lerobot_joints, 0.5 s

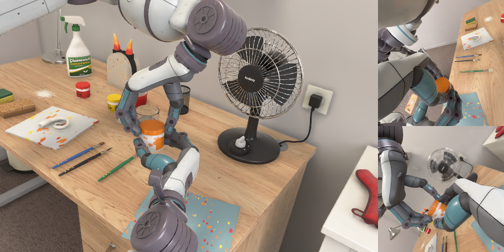R joints 83 22 -59 105 -74 28 -138, 618 262 203, -57 82 2, 82 57 0, 45, tips 22 25 153, 29 89 154, 5 91 154. L joints -27 131 67 102 133 -110 -131, 611 268 238, 1 1 -100, 100 -8 1, 46, tips 21 -23 153, 28 -91 155, 5 -88 154. Torso joints 276. Camera 637 -347 594, 8 86 -50, 100 -4 8
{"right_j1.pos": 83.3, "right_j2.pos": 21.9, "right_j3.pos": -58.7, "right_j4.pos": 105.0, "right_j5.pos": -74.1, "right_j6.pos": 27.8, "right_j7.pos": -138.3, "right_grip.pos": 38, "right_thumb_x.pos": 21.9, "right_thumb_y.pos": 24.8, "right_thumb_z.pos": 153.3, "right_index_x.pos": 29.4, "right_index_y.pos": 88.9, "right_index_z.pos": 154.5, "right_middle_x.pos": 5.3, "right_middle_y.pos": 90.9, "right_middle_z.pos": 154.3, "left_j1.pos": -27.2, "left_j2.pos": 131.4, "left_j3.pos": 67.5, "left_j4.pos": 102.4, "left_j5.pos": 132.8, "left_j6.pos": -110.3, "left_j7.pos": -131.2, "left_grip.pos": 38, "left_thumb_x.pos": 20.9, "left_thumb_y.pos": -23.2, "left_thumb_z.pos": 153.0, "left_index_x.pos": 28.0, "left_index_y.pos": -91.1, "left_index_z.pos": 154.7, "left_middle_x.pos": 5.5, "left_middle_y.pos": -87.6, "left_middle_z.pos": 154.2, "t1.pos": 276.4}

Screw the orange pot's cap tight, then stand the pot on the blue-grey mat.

{"right_j1.pos": 83.1, "right_j2.pos": 21.7, "right_j3.pos": -58.4, "right_j4.pos": 104.9, "right_j5.pos": -73.6, "right_j6.pos": 28.3, "right_j7.pos": -139.0, "right_grip.pos": 25, "right_thumb_x.pos": 24.7, "right_thumb_y.pos": 62.1, "right_thumb_z.pos": 142.4, "right_index_x.pos": 29.2, "right_index_y.pos": 64.8, "right_index_z.pos": 147.7, "right_middle_x.pos": 5.8, "right_middle_y.pos": 77.2, "right_middle_z.pos": 150.5, "left_j1.pos": -25.4, "left_j2.pos": 132.9, "left_j3.pos": 65.2, "left_j4.pos": 103.4, "left_j5.pos": 130.7, "left_j6.pos": -111.9, "left_j7.pos": -139.2, "left_grip.pos": 26, "left_thumb_x.pos": 21.8, "left_thumb_y.pos": -59.1, "left_thumb_z.pos": 143.1, "left_index_x.pos": 28.4, "left_index_y.pos": -64.5, "left_index_z.pos": 147.6, "left_middle_x.pos": 6.5, "left_middle_y.pos": -75.2, "left_middle_z.pos": 150.8, "t1.pos": 276.3}
